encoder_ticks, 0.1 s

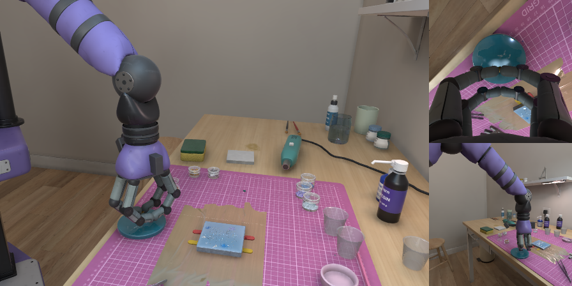R joints -33 48 2 81 -4 49 -61, 554 326 29, 5 0 -100, -13 99 0, 1, tips 18 -9 130, 18 7 131, -18 6 130, -18 -6 130. Torso joints 435. Camera 1045 127 373, -77 53 -35, 56 83 3
1673,2589,2069,2972,2004,2601,1356,1,18,-9,130,18,7,131,-18,6,130,-18,-6,130,435

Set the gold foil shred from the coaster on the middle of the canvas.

1673,2589,2071,2965,2000,2599,1348,0,18,-6,128,18,2,127,-18,2,127,-18,-2,127,435
